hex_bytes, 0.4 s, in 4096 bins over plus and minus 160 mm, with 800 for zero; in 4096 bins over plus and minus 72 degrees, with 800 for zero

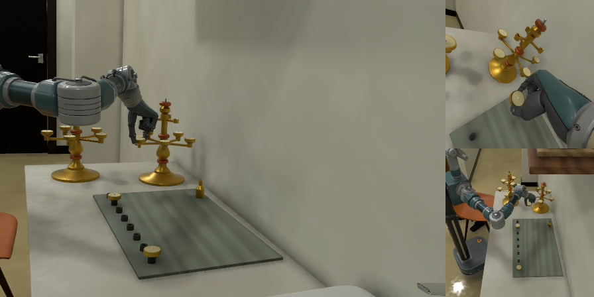R -249 305 1525, 0 100 0, 53 0 85, 21, tips 15 21 124, 15 70 125, 6 45 63, -10 43 56, -22 42 50. Base. Camera 495, 1 20 98, 100 -7 0

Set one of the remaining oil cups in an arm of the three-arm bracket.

76BB9654080480584DF08800800800800800800800800800800800800800800800800800800
